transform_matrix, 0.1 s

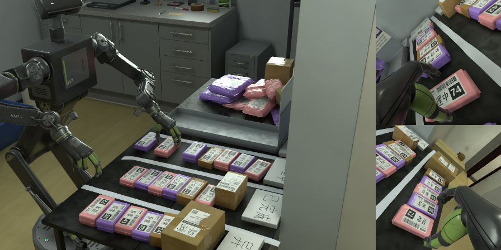R 439 -396 186, 8 1 -100, 100 2 8, 84, tips 15 -3 124, 24 96 125, 7 96 125, -10 40 66, -21 39 59. L 466 137 50, 8 1 -100, -100 0 -8, 84, tips 15 3 125, 24 -96 126, 7 -97 126, -10 -40 66, -21 -39 59. Base. Camera 1419 -1477 1073, -41 79 -45, 89 46 -2
right matrix: -0.024 0.997 0.079 0.439 1.000 0.023 0.005 -0.396 0.003 0.079 -0.997 0.186; gripper: 0.084; thumb: 0.015 -0.003 0.124; index: 0.024 0.096 0.125; middle: 0.007 0.096 0.125; ring: -0.010 0.040 0.066; little: -0.021 0.039 0.059
left matrix: 0.002 -0.997 0.076 0.466 -1.000 -0.002 0.011 0.137 -0.010 -0.076 -0.997 0.050; gripper: 0.084; thumb: 0.015 0.003 0.125; index: 0.024 -0.096 0.126; middle: 0.007 -0.097 0.126; ring: -0.010 -0.040 0.066; little: -0.021 -0.039 0.059
base: 0.000 0.000 0.000

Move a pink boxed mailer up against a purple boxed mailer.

right matrix: -0.024 0.997 0.079 0.439 1.000 0.023 0.006 -0.395 0.004 0.079 -0.997 0.187; thumb: 0.015 -0.003 0.125; index: 0.023 0.096 0.125
left matrix: 0.002 -0.997 0.077 0.467 -1.000 -0.002 0.009 0.137 -0.009 -0.077 -0.997 0.028; middle: 0.007 -0.098 0.126; ring: -0.010 -0.040 0.065
